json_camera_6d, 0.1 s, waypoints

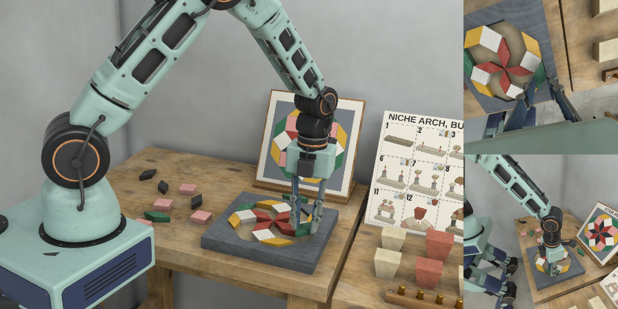R 164 149 1188, -3 93 37, 92 16 -34, 28. Base. Camera 652, 2 -93 -37
{"arm": {"position": [0.164, 0.149, 1.188], "rotation": [0.380, -0.337, 0.861, 0.925, 0.164, -0.344], "gripper": 0.028}, "base": [0.000, 0.000, 0.000]}

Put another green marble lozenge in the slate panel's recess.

{"arm": {"position": [0.164, 0.152, 1.188], "rotation": [0.380, -0.337, 0.861, 0.925, 0.164, -0.344], "gripper": 0.025}, "base": [0.000, 0.000, 0.000]}
